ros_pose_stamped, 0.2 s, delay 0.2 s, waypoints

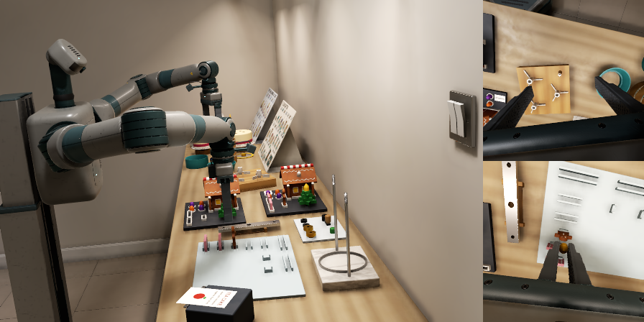R 525 -303 107, -1 -1 -100, -6 -100 1, 17. L 553 450 226, 0 0 -100, -28 96 0, 128. Base. Camera 411 -1873 643, 10 97 -23, 99 -13 -8
right_pose: {position: {x: 0.5253, y: -0.3034, z: 0.1073}, orientation: {x: 1.000, y: -0.031, z: -0.002, w: 0.004}}
right_gripper: {position: 0.0173}
left_pose: {position: {x: 0.5531, y: 0.4501, z: 0.2262}, orientation: {x: 0.140, y: -0.990, z: 0.001, w: 0.001}}
left_gripper: {position: 0.1280}
base: {forward: 0.0000, left: 0.0000, turn_left: 0.000}

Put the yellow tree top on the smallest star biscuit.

right_pose: {position: {x: 0.5263, y: -0.2399, z: 0.1122}, orientation: {x: 0.999, y: -0.035, z: -0.001, w: -0.001}}
right_gripper: {position: 0.0161}
left_pose: {position: {x: 0.5528, y: 0.4503, z: 0.2256}, orientation: {x: 0.136, y: -0.991, z: -0.002, w: 0.001}}
base: {forward: 0.0000, left: 0.0001, turn_left: 0.001}
